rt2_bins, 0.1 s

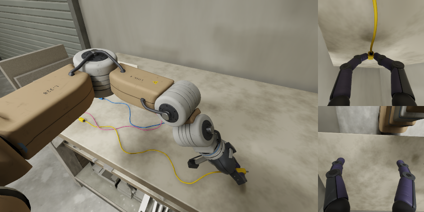R 337 -383 218, 0 0 -100, 0 100 0, 126, tips 0 -74 146, 0 74 147. L 405 -53 77, 35 -56 -75, 85 53 0, 9, tips 0 13 145, 0 -13 146. Base. Head 28 38. Camera 94 39 493, 69 37 -62, 47 -88 0

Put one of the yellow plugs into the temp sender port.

0 128 128 128 128 128 128 0 128 128 128 128 128 128 142 141 129 128 127 143 255 128 128 128 128 128 128 128 128 128 128 128
